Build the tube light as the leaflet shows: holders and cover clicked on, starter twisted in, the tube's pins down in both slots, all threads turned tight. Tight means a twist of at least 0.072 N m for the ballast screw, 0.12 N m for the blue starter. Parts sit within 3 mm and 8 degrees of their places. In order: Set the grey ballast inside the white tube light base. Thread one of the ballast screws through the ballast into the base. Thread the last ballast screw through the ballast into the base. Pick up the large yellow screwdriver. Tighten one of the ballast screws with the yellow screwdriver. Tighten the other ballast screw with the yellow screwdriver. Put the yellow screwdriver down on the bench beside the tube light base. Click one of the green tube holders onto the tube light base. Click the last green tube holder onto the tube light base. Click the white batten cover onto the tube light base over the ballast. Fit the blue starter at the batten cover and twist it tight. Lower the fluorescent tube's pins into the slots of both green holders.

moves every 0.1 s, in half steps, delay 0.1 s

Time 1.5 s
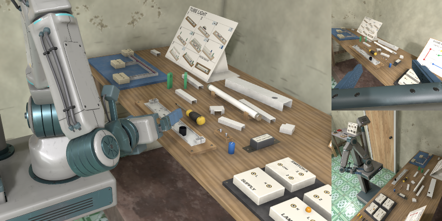C526 R497594439541517590588467466110e441518435

hold
R506504506500500502500
R514510516498502504500
R530520534496506508500
R547532553494508514500
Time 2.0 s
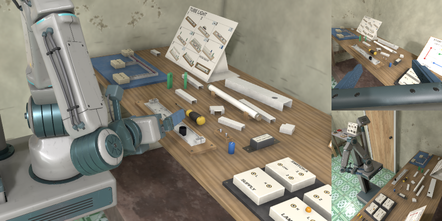C526 R499595442541519589589469465110e442518436

R563542569492510518500
R573548577490514520460
R575552583490516520460
R575552583490516520460
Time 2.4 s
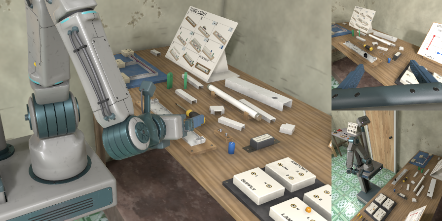C526 R513605457545529584589478460087e446517441

R577552581490518520486
R577552581490520520500e532506508
R577552583492520518500
R577550581492520518500
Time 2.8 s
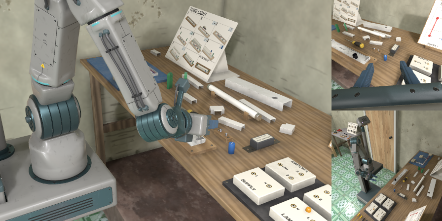C526 R529616474550542576586488450058e453517443

R577552583492520518500
R575552583492522516500
R575552581492524514500
R577550581492524514500
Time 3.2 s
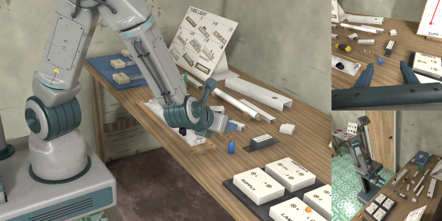C526 R545627492555552566578495438058e466521444

R577550583494524514500
R575552581494524512500
R575552579492524512500
R577550581492524510500
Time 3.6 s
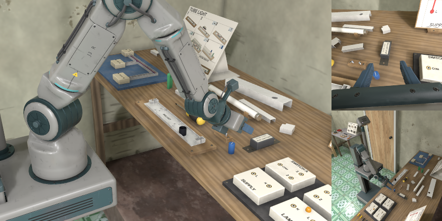C526 R561638509559560553567499426058e483528452

R573548577494524508500
R567544571496522506500e539534622
R553532555496518504500e519528614
R536518536496512502500e505520586
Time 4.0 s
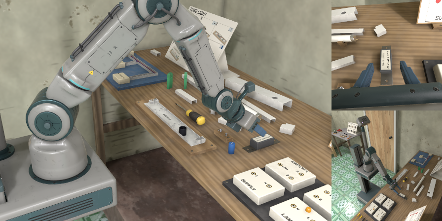C526 R576648525563566542555501416058e495536474

R520508516498508500500
R510502504
hold
hold
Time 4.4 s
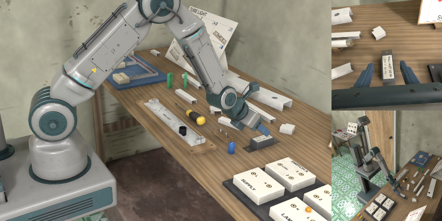C526 R580650528564567538551500414058e496539485

R500502502
R504516502e508510512
R510530504e516522524
R516544506500500502500e520532534
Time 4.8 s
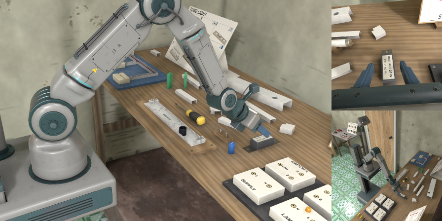C526 R580652528564567538551500414058e497540487

R516550508e521538542
R512538506500498500500e516530534
R506522502e508518524
R502508500e502508512
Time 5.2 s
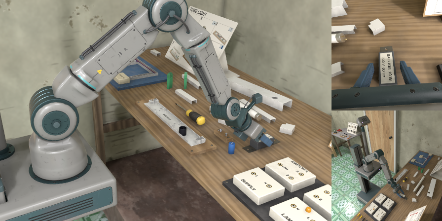C526 R583661530563567538552500414058e501547494

Re500502504
hold
hold
R500500498500500500460
R500500498500500500460
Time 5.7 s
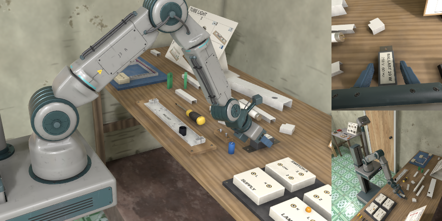C526 R583661530563567538552500414058e501548495

R500500500500500500460
R500500500500500500465
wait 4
R500496500
R500492500
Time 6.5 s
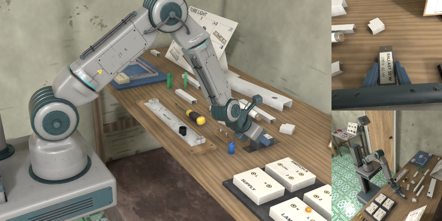C526 R583661530563567538552500414036e501548495

R498480502e486488508
R496470504
R484462516496496502500
R470456528494490504500
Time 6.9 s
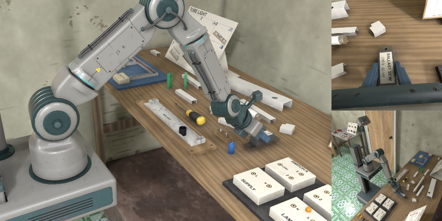C526 R583657530563568538552500414036e499546496

R447446547492482506500
R429442563490474508500
R419440573488470510500
R417442573488470510500
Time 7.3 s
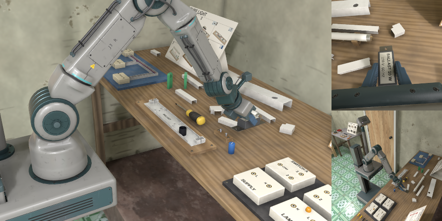C526 R570646541553574542564497423036e491537492

R419444573490468510500
R419448571492466510500e521500412
R415454569494460510500
R403464575494452512500
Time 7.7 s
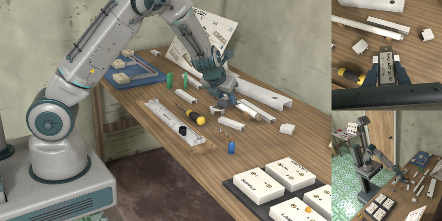C526 R553636557537581546581496441036e490532477

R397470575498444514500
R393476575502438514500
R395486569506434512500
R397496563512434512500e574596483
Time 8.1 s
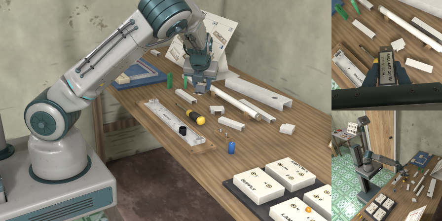C526 R531630572509584554598503479036e501542465

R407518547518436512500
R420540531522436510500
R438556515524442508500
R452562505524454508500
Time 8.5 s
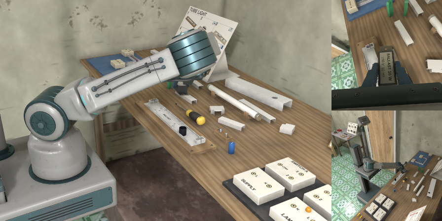C526 R512636581476577559596510527036e517565462

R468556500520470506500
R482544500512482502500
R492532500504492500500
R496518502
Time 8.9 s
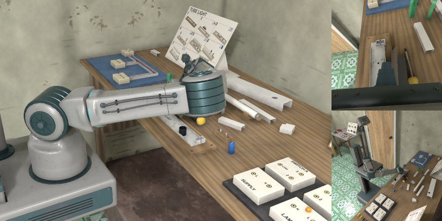C526 R507647582461569561588508547000e524589459

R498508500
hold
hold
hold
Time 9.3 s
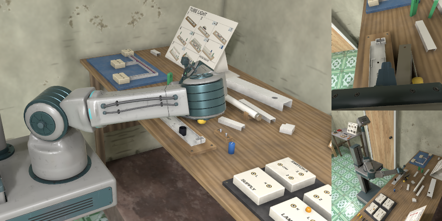C526 R506649582461569561588508547000e525590460

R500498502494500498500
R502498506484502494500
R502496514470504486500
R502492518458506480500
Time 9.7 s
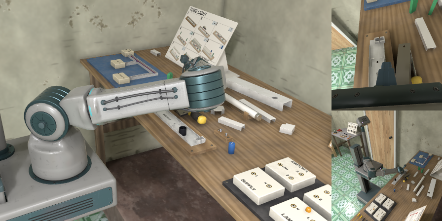C526 R507649582464575556589509545000e524586462

R506492522448508473500
R508494524442508469540
R508498524440510467540
R508502522440510467539
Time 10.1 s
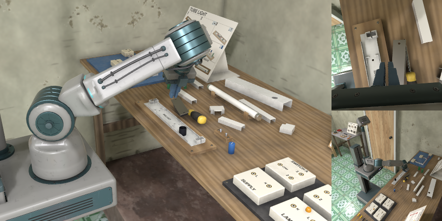C526 R508647587483596524593507537022e515566486

R510504520442510465500
R510506520442510463500
R510512522442510461500
R508516522442510461500
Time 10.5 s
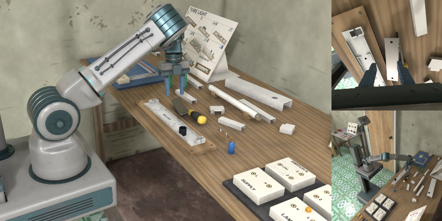C526 R510648592508598483596497528045e501562515

R508518520448510463500
R506518516456508467500
R506516510468504476500
R502512506480502484500
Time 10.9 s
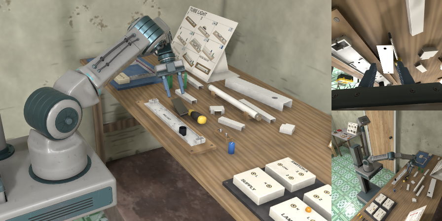C526 R512650596528582450595482524045e486576540

R502506502490500492500
hold
hold
hold
hold
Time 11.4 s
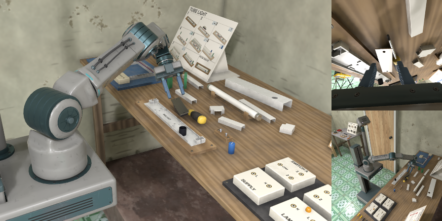C526 R512651597532577445594479525045e481582546

R502508494
R504514490500502500500
R510524484498502500500
R512530482
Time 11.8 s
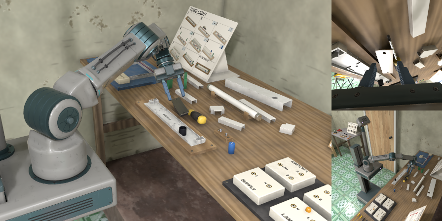C526 R513653596532577445594479525045e482583545

R510528482
R508520486
R506514492
R504510496
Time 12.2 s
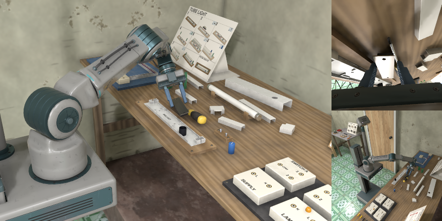C526 R515659592532576444595479525045e485584544

hold
hold
R500500500500500498460
R500500500500500498460
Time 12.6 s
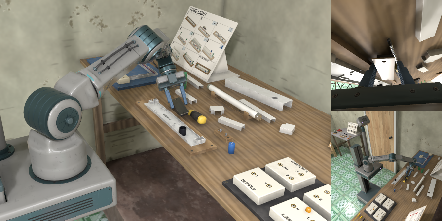C526 R515660592532576444594479525045e485584543

R500500500500500500463
hold
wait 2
R500494500
R500486500
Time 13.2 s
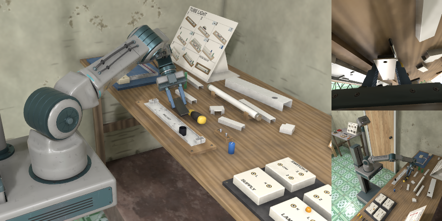C526 R515660592532576444594478525036e485584544

R502474498
R502464498500502498500
R506456498504504492500
R514452498510508484500
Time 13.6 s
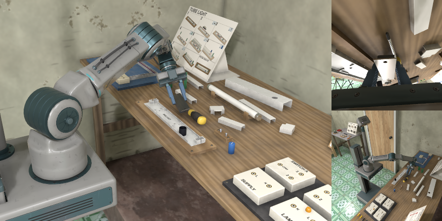C526 R516655592532577444594477524036e485581543

R526452494520514472500
R536454492526518464500
R540454488532520460500
R542454489534522458500
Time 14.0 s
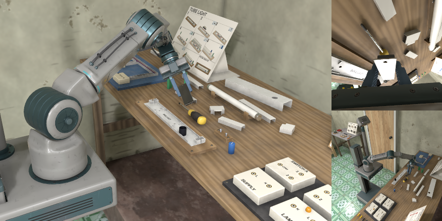C526 R522645591543577453589455508036e485571538

R550458481536522458500
R556464473538522458500
R564472461542522461500
R571480455542520463500
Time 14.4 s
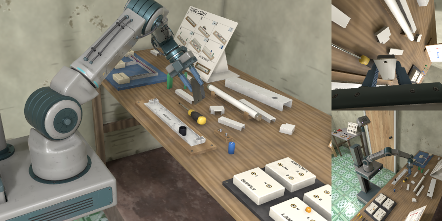C526 R533637586560572466570432478036e485557529

R575484449542520465500
R575486447544520467500
R575486445546518467500e511468450
R577486445548516469500e511474454
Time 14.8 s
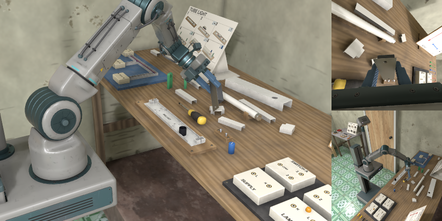C526 R549634575574564480546429446036e486548519

R577488445548516471500e510478458
R577488443548514471500
R581496435548512473500
R585502429546512475500
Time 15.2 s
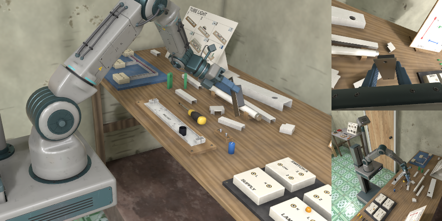C526 R566632563586551493525446420036e489543509

R587510423544510477500
R587514421544508479500
R589516419544506481500
R587516421544506481500
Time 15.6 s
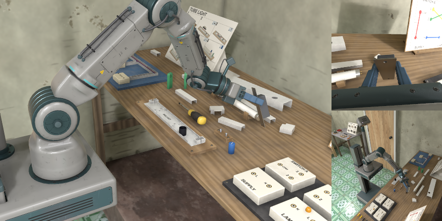C526 R584635547593538502513473405036e496545500

R575518431538504482500
R559520445530502486500
R538522464520502490500
R520522482510502494500
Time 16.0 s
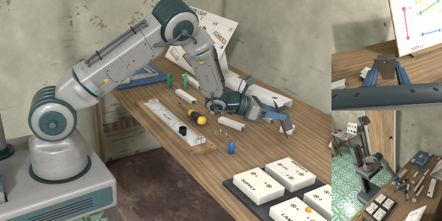C526 R599639533596527509510497401036e507553489

R508516494504500496500
R502508498
R500504498
hold
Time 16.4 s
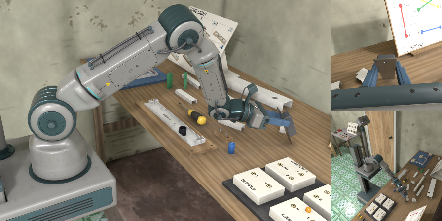C526 R601643532597524509510500400036e511557487

hold
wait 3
R498502500
R498506500
R500510500
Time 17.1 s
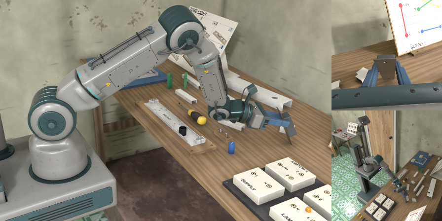C526 R601643532597524509510500400036e511558487

R500508500
R498508500
R500498500
hold
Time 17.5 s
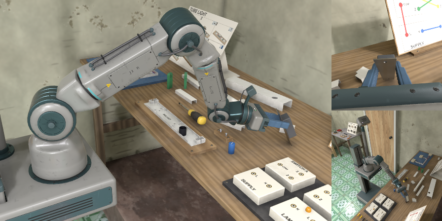C526 R600644532597523509510499400036e512559488

hold
hold
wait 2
R498498498502502500507
hold
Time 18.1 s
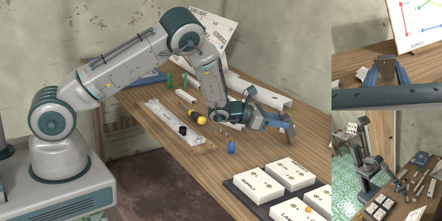C526 R601644532597524509510500400036e511559487

hold
R496500500
R486504500
R476510498500500504500
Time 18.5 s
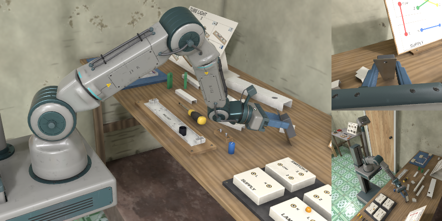C526 R600644532597524509509501400036e511559487

R468518498500500514500
R466524498498500522500
R466530498498500526500
R470534498498500528500
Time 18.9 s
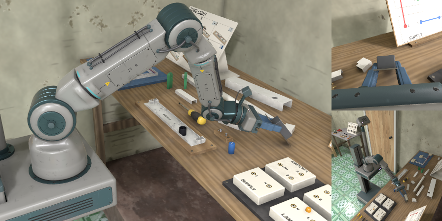C526 R594648531594533508509500400036e510556487

R472534498498500530500
R476532498498498530500
R478536500500498528500
R484534500500500526500
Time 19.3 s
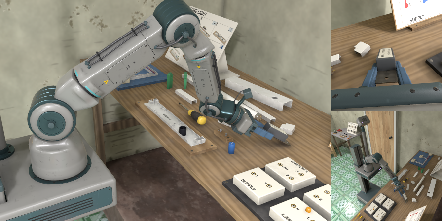C526 R588655531585551508509500400036e508553486

R488532500498500524500
R490526500498500520500
R494520498500500514500
R498512498500500510500
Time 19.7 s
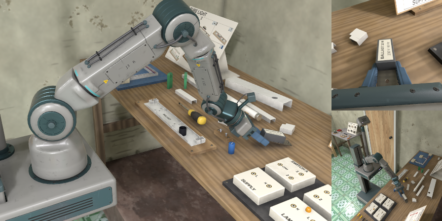C526 R585662531577564507509500400036e508553487

hold
hold
R500498500
hold
hold
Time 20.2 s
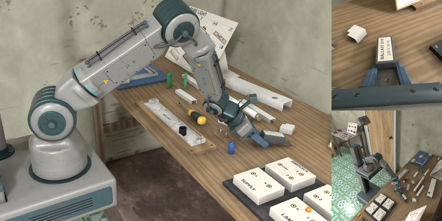C526 R585663531575566507509501400036e508553487

R500500500500500500522
hold
hold
hold
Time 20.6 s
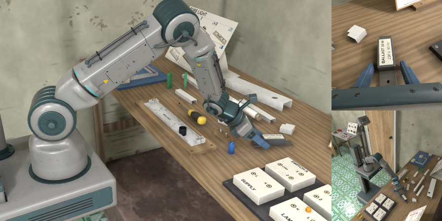C526 R585663531575566507509500400058e508553487

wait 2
R500494500
R500488500
R500478500
R500470500500498500500
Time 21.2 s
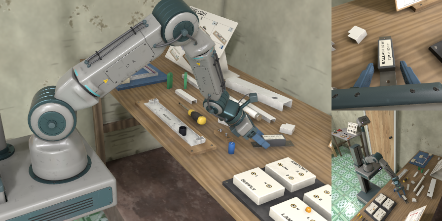C526 R585662531575566507509501400058e507552487

R502462500496490506500
R506454498494478512500
R508450500492464518500
R508454498488450522540
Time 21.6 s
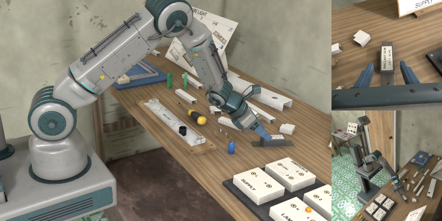C526 R586654531571569511517499401058e502546486

R510458504492442518540e455472553
R512462508496438516537e478492538
R510480500498434516500e512510498
R508492496500432514500
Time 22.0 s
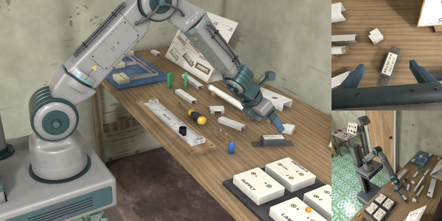C526 R588645531553579532554497416100e495540493

R508500496506430508500
R508504498512430504500
R510512498518432498500
R510522498522434496500
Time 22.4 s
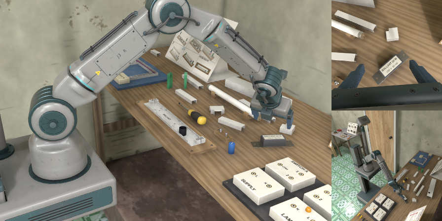C526 R590644530525581554589503454100e504547484

R508532498526440494500
R508538498526446492500
R506532498522460492500
R504520500516476494500
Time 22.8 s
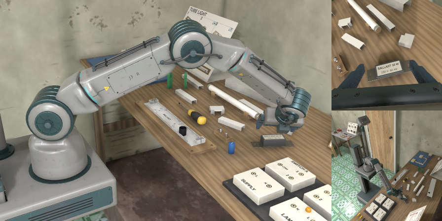C526 R592650530499570572600503498100e517566474

R500508500510490496500
hold
R498500500500500500500
R500500502
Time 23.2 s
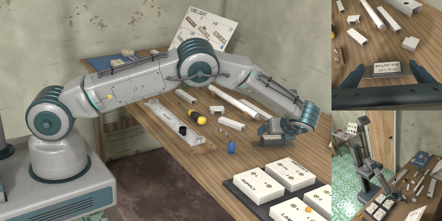C526 R592653530493564577600500509100e521573471

hold
hold
R500512504
R498526510
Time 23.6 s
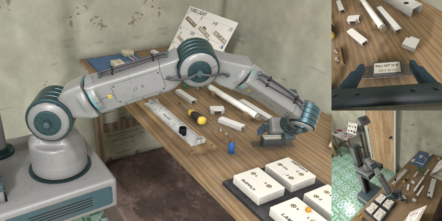C526 R592653530493564576600500509100e521573471

R498538514
R498540516
R498532512
R500518508
